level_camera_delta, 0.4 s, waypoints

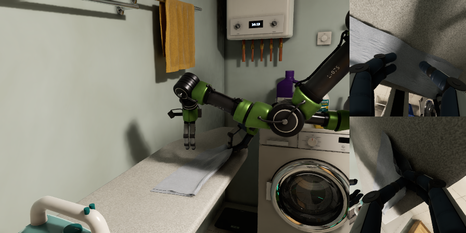R 222 410 1215, -63 77 -12, 76 64 14, 0, tips 0 -9 144, 12 2 146, -12 4 147. L 49 355 1124, 0 100 -3, 18 3 98, 40, tips 0 29 145, 12 -28 147, -12 -28 147. Camera 1318, -1 22 98, 100 4 0

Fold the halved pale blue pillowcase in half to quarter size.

R500500500t500531481i500475485m500473484 L549505592501500500499t500500500i500500500m500500500
